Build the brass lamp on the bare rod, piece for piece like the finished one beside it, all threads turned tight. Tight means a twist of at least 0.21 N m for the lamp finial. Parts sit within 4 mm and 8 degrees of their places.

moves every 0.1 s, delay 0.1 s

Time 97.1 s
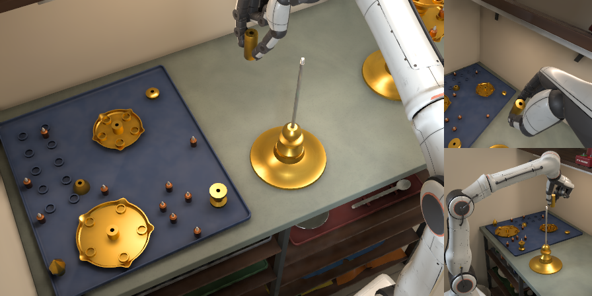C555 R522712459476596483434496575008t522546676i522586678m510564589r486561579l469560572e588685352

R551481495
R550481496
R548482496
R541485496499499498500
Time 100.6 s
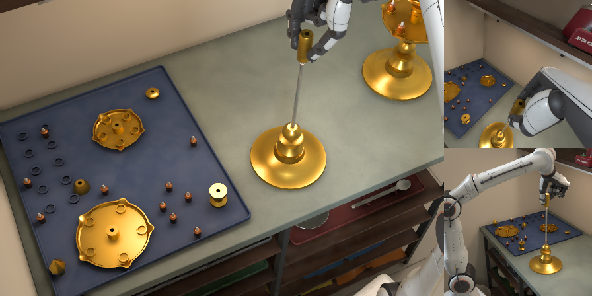C555 R540704448477596482433498574008t522546676i522586678m510564589r486561579l469560572e590685344

hold
R501500498
hold
R501500499
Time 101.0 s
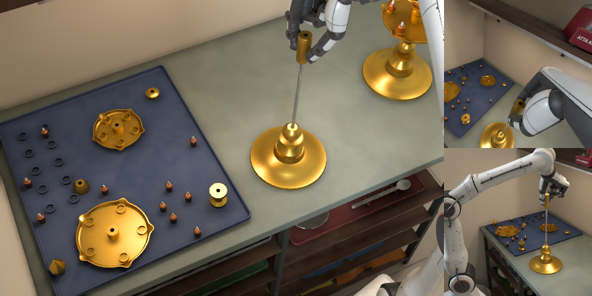C555 R540704448477596482433498574008t522546676i522586678m510564589r486561579l469560572e590685343

R501501500
hold
hold
hold
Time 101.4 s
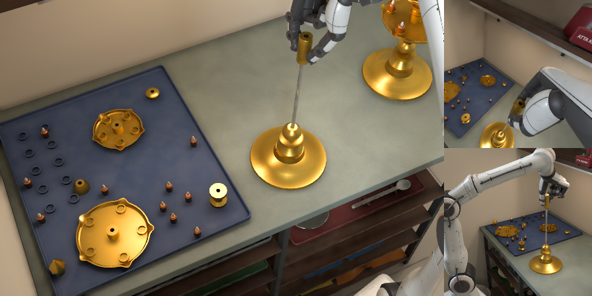C555 R540705448477596482433498574008t522546676i522586678m510564589r486561579l469560572e590685343

R500508500
R500518500
R500528499
R501535499
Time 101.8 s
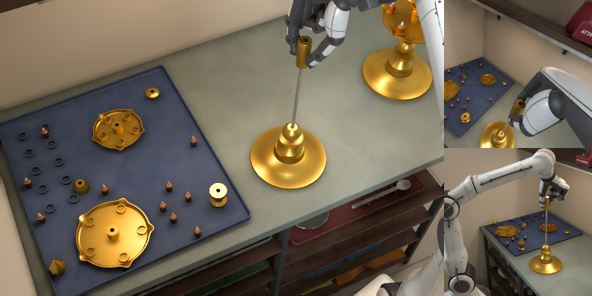C555 R540712448477596482433498574008t522546676i522586678m510564589r486561579l469560572e590685340

R501540500
R501540500
R501542500
R500542499
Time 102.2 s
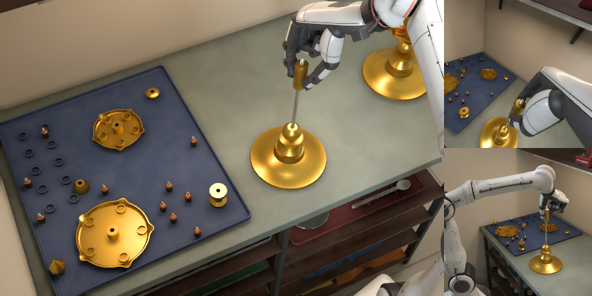C555 R540730448477596482433498574008t522546676i522586678m510564589r486561579l469560572e590686337

R500541499
R501540499
R501538500
R500536500
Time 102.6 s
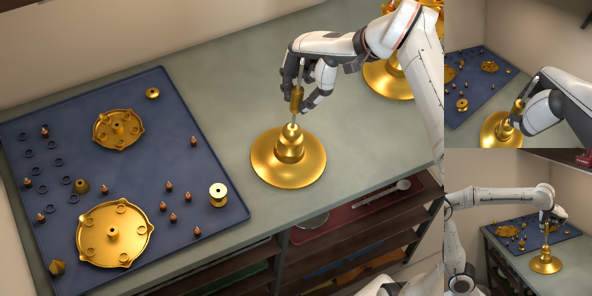C555 R540746448477596482433498574008t522546676i522586678m510564589r486561579l469560572e590686335

R500528499
R501519499
R501508500
hold
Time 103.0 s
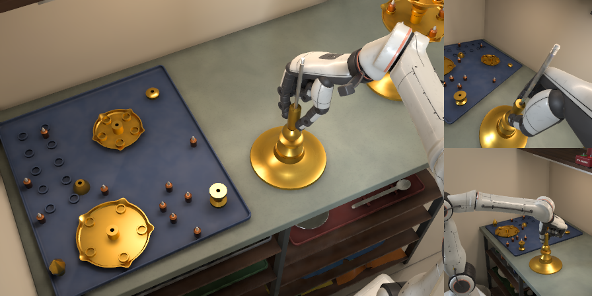C555 R540757448477596482433498574008t522546676i522586678m510564589r486561579l469560572e590686336

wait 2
Rt500509497i501491497
Rt501500500i500499500
Rt500499500i500501500
Rt500499500i500501500
Rt500498500i500502500
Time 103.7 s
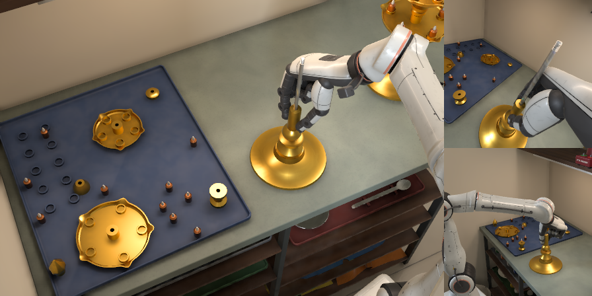C555 R540757448477596482433498574012t522543676i522588678m510564589r486561579l469560572e590686336

Rt500498500i500502500
Rt500493500i500509500m500498506r500498505l501498505
Rt499495500i499507500m500499505l500498504
Rm499498511r500496506l501497508
Rm499500506r500498507l500499505
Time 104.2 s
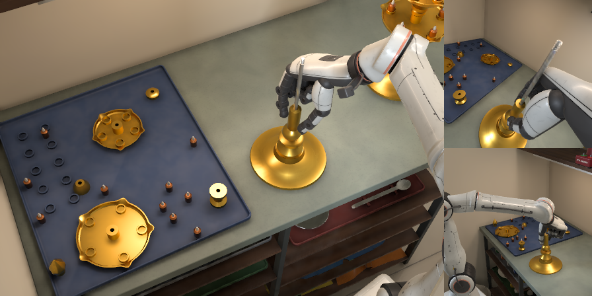C555 R540757448477596482433498574020t521538676i522596678m510563594r486559584l469557576e590686336

R502494501t500498501i500501500m499501506r500499506l500500504
R506484504m500500503r500501505l501500502
R510471507t500499500m500500503r500500503l501500502
R511460510m500500503r500500503l501500502
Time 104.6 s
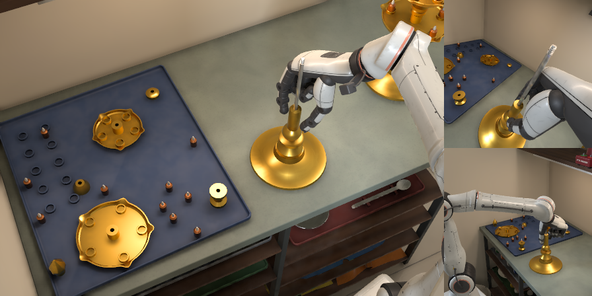C555 R542753449477596482433498574023t521536677i522598678m509562601r486557591l469556582e590686337

R511452509m500500503l500500502
R508448506m500500503l500499502
R505447504
R502445502
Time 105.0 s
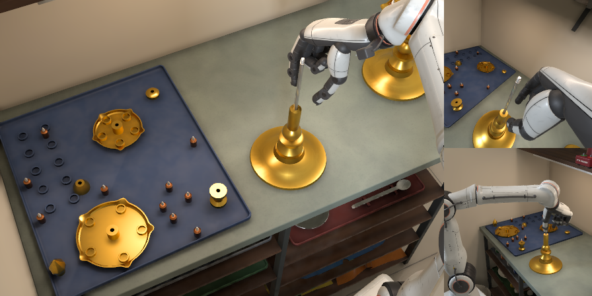C555 R546728453477596483433497574022t521536677i522598678m509562605r486557594l469556584e589685341

R500446500l501500500
R499446499
R497445498
R494446497
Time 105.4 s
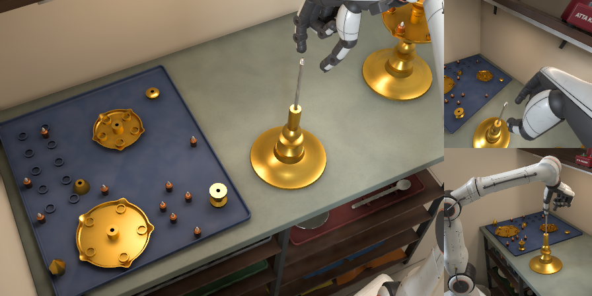C555 R546704453477596483433498574022t521536677i522598678m509562605r486557594l470556584e589685347

R487450493
R479455489
R469461484
R462470480
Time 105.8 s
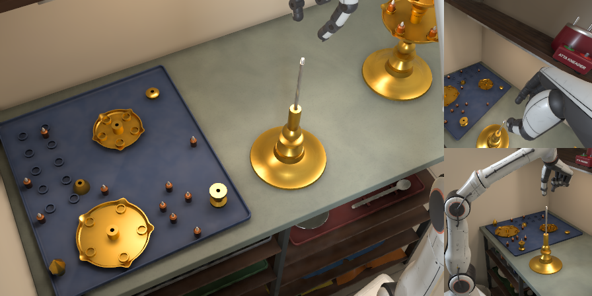C555 R537684448478596482433498574022t521536677i522598678m509562605r486557594l470556584e588686355

R456481477
R453489475
R452494474
R452498474500501502500
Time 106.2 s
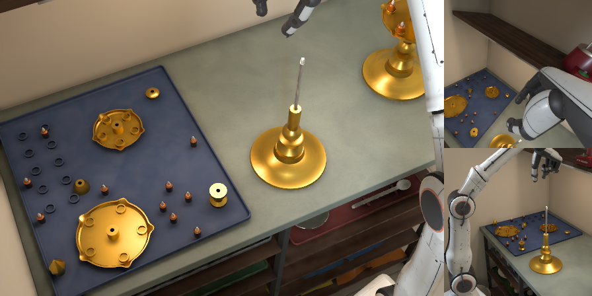C555 R517678438478596482433499574022t521536677i522598678m509562605r486557594l470556584e586686355

R452500474
R452500474
R452499475500500501500
R451499474
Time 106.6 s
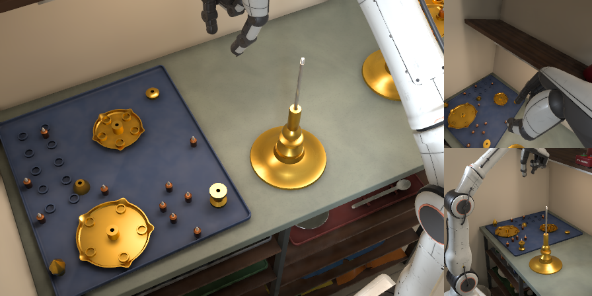C555 R495678426478596482434499575022t521536677i522598678m509562605r486557594l470556584e584686354

R452500475
R453500475
R453504475
R453509475
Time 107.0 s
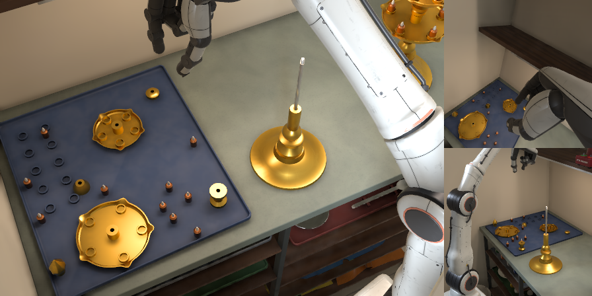C555 R477679417478596482434498575022t521536677i522598678m509562605r486557594l470556584e576687357

R457517477
R462526480
R471536485
R479545489
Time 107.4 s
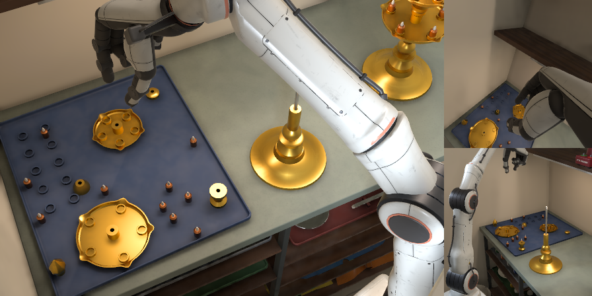C555 R457690406478596482434499575022t521536677i522598678m509562605r486557594l470556584e573687355

R487550493
R495553496
R500555499
R502554500
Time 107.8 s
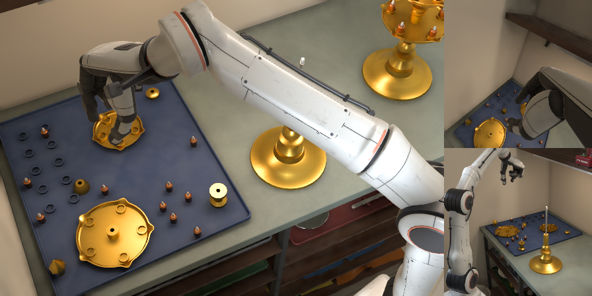C555 R452713404478596482434498575022t521536677i522598678m509562605r486557594l470556584e581686350

R503555501500501501500
R503555501
R503555501
R502555501
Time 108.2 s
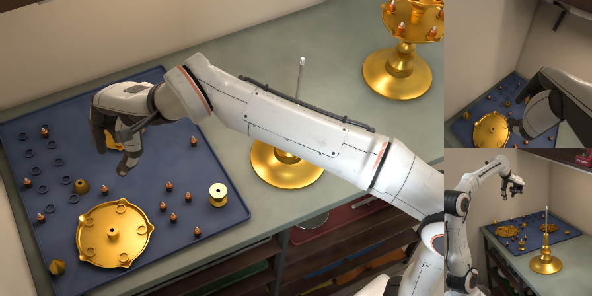C555 R452738404477596482434498575022t521536677i522598678m509562605r486557594l470556584e586685348

R502554500
R502555500
R500552498
R496550496
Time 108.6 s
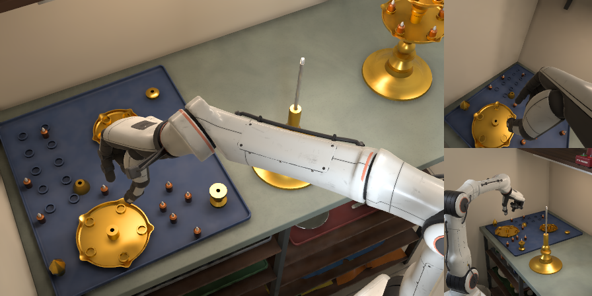C555 R452759404477596482434498575022t521536677i522598678m509562605r486557594l470556584e585685349

R493541493
R493532492
R495517494
R498507498
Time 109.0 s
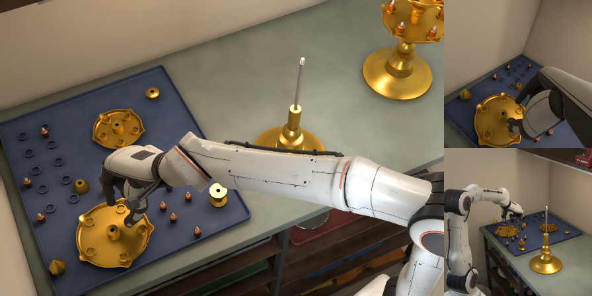C555 R449776400477596482434498575022t521536677i522598678m509562605r486557594l470556584e580686351

hold
hold
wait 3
R502499501
hold
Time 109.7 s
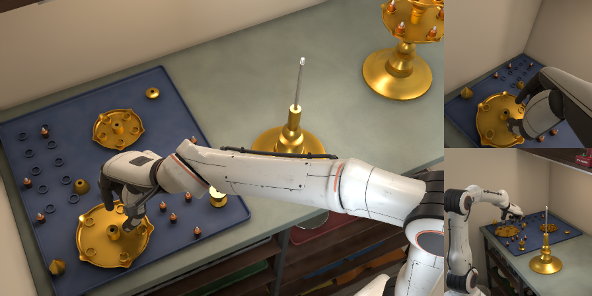C555 R449776401477596483434498575022t521536677i522598678m509562605r486557594l470556584e580686351

hold
hold
R498504497
R494511495
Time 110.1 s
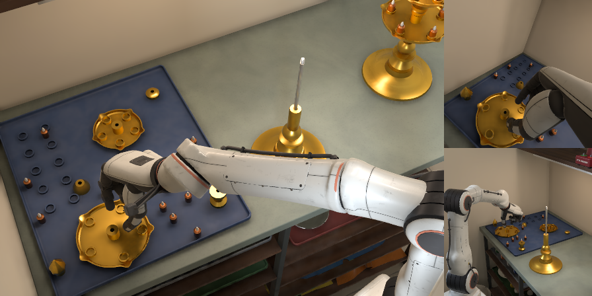C555 R448777400477596483434498575022t521536677i522598678m509562605r486557594l470556584e579686351

R491518494500501500500
R491521493
R494518494
R498514497
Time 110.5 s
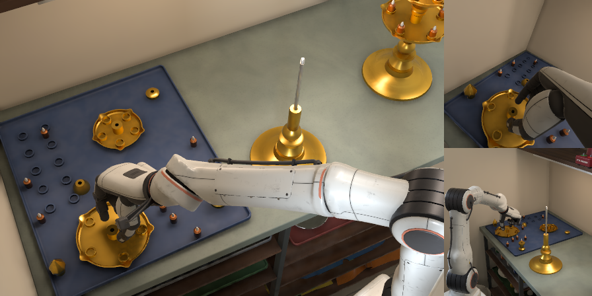C555 R444786398477596483435498576022t521536677i522598678m509562605r486557594l470556584e574687352

R500506499
R501501500
hold
Rt500502500i500496500
Rt500505500i500494500
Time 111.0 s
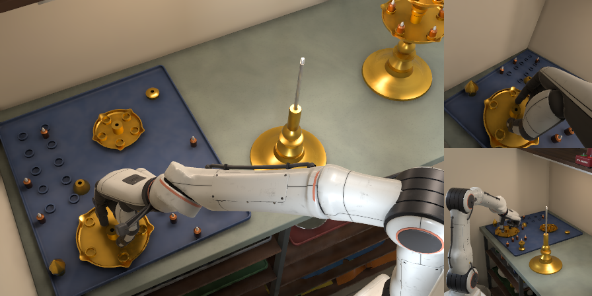C555 R444787398477596483435498576022t521536676i522597678m509562605r486557594l470556584e573687353

Ri500494500
Rt500504500i500493499
Rt500504500i500493500
Rt500504500i500494500
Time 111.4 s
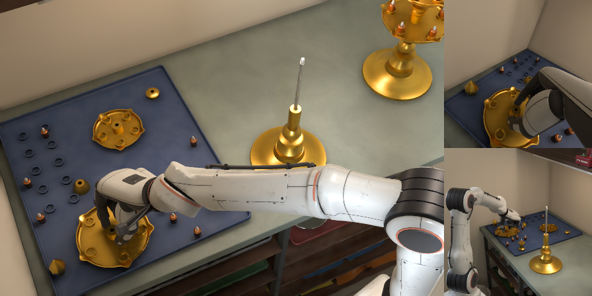C555 R444787398477596483435498576012t521542677i522590678m509562605r486557594l470556584e573687353

Rt500504500i500500499
Rt500504500i500502499
Rt500504499i501493499
Rt501512496i502483496m500500496r500500497l500500497
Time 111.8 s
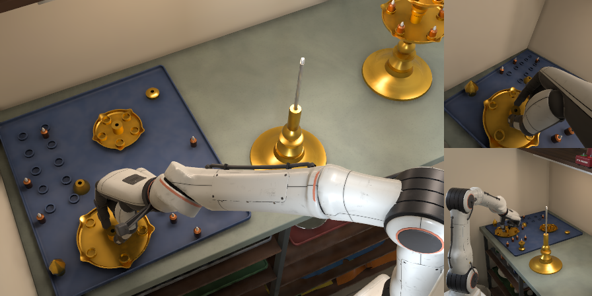C555 R444787398477596483435498576008t521546677i522587678m509562605r486557594l470556584e573687353

Rt502520493i504475492m500499495r500500496l501500496
Rt502523492i504476491m500500495r500500496
Ri504477492m500500495r500500496l501501496
Rm500500496r500500496
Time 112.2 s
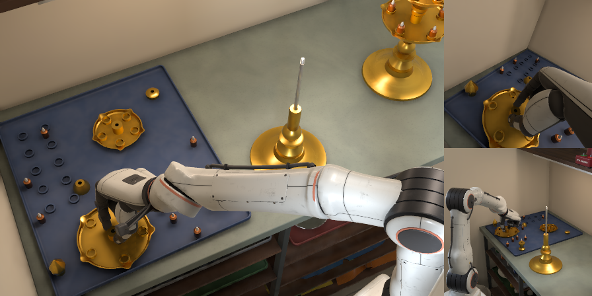C555 R444788398477596483435498576006t521546676i523585678m509562598r486557588l470556579e573687353

Rm500500496r500501496l501501497
Rm500500496r500501496l500501497
hold
Rm500500496r499501496l500501497
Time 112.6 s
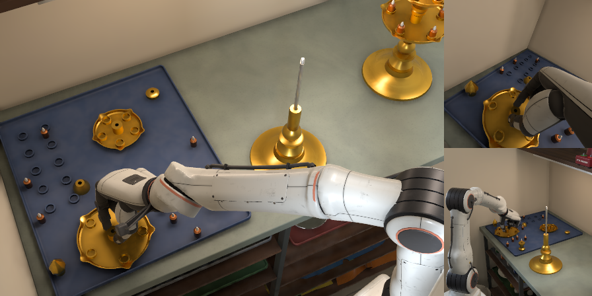C555 R444787398477596483435498576006t521546676i523585678m509562594r486558584l470558575e573687353

hold
R501497500m500501496r499501497l500501498
R501488500
R502477501m500501498r500502498l500501499
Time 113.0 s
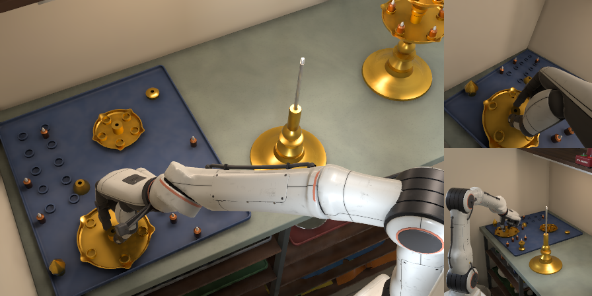C555 R444786397477596483435498576007t521546676i523585678m509563590r486558581l469559573e574687352

R506464505
R512457510
R519455516
R525458520
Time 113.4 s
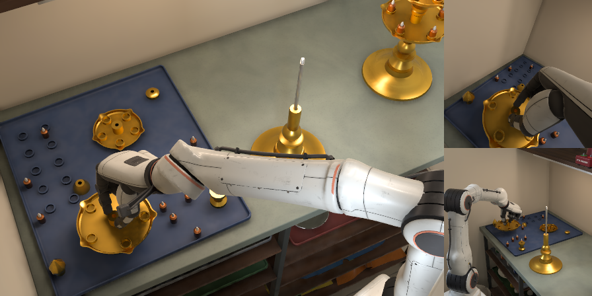C555 R449770402476596483435497576007t521546676i523585678m509564589r486560580l469559573e582686350

R527460522
R528459523
R528459524
R528459524
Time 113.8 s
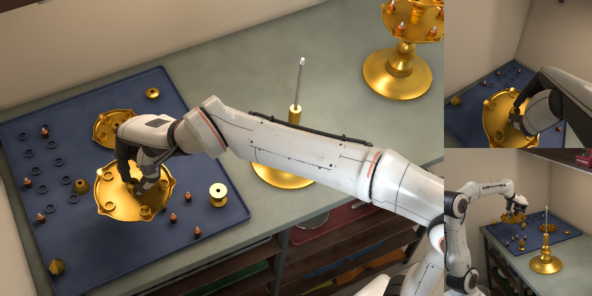C555 R462751413476595483435497576007t521546676i523585678m509564589r486560580l469559573e589685347

R528460523500499499500
R529459524t503522493r499501499
R528459524
R528459524
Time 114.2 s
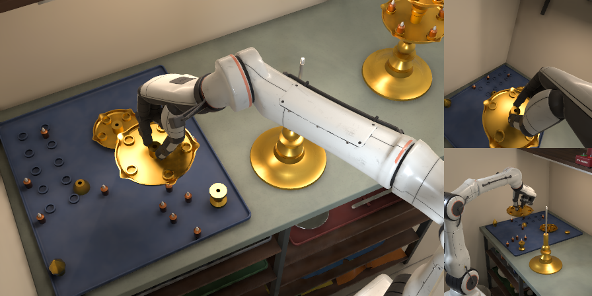C555 R472736421476596482434498575007t522546676i523585678m509564589r485560579l469560572e592685344

R528460523
R528461523
R529462523
R532463524
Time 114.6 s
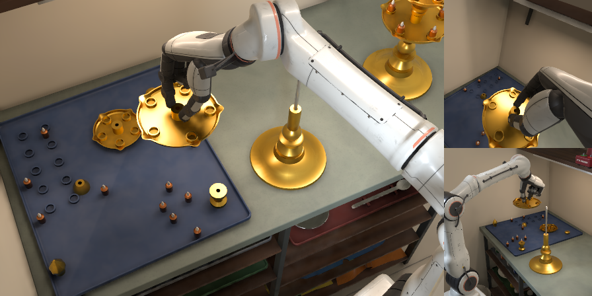C555 R486717432476596482434498575007t522546676i523585678m509564589r485560579l469560572e591685345

R535466523
R538469522
R542473521500499499500
R544478521
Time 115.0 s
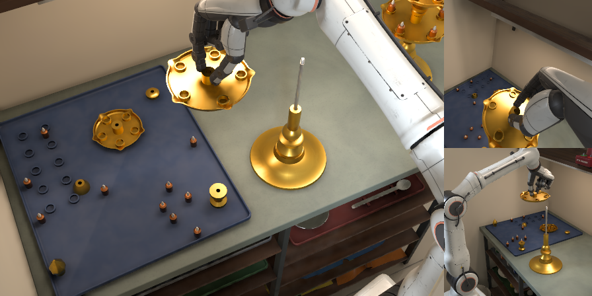C555 R501706441476596482434497575007t522546676i523585678m509564589r485560579l469560572e589685347

R547483520
R548487518
R551491516
R551495514
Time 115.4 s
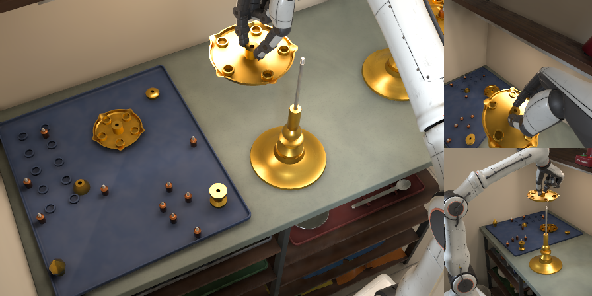C555 R521700449476596482433497575007t522546676i523585678m509564589r485560579l469560572e589685348

R552498514
R552499514
R551499514
R552499514
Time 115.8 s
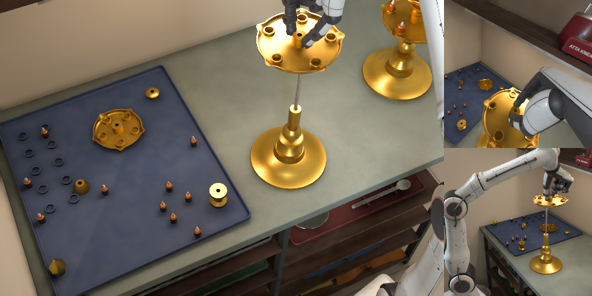C555 R544699454476596483434497575007t522546676i523585678m509564589r485560579l469560572e589685351

R551500513499499499500
R550500513
R543500511
R534500508
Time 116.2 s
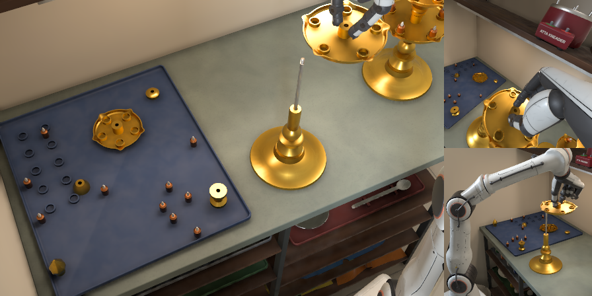C555 R565699460476595483433497574007t522546676i523585678m509564589r485560579l469560572e591686358

R519501503
R506503499
R493504495
R486504494
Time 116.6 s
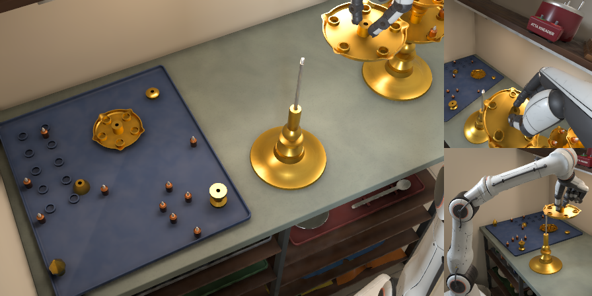C555 R568700460476595482433497574007t522546676i523585678m509564589r485560579l469560572e591686358

R489501495i504476491r500501500
hold
hold
hold
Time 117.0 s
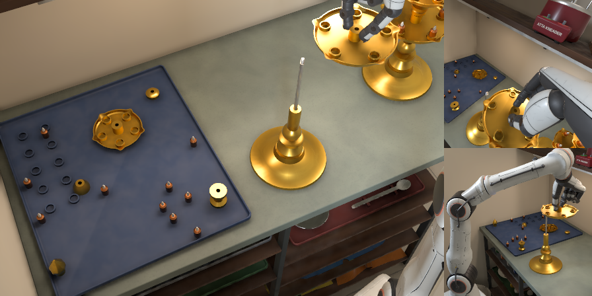C555 R565701459477596482433498574007t522546676i523585678m509564589r486561580l469560572e591686357

hold
hold
R500499499
R499499498
